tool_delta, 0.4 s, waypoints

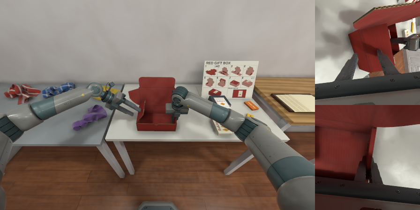R 112 619 495, 0 99 16, 100 0 -1, 9. L -139 531 495, 68 73 10, 73 -67 -12, 61. Base. Head 0 43. Camera 1436, 0 69 72, 100 0 0

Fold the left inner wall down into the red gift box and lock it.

R499499502499499501491 L496510527505500500505 B500500500
